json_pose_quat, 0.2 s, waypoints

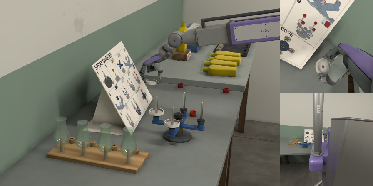R 744 -14 76, 0 0 -100, 100 -1 0, 46, tips 15 13 122, 24 74 123, 6 75 123, -8 28 66, -17 31 57. Base. Camera 207 1932 720, 27 -90 -33, -96 -30 2
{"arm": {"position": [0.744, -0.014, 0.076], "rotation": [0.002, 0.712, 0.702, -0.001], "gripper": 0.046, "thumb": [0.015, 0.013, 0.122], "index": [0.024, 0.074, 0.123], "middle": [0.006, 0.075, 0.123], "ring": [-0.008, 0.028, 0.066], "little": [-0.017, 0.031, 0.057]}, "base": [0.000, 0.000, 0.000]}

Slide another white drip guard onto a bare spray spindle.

{"arm": {"position": [0.726, 0.014, 0.121], "rotation": [-0.002, 0.727, 0.686, -0.002], "gripper": 0.032, "thumb": [0.016, 0.031, 0.119], "index": [0.023, 0.063, 0.121], "middle": [0.006, 0.066, 0.121], "ring": [-0.008, 0.029, 0.063], "little": [-0.016, 0.031, 0.058]}}
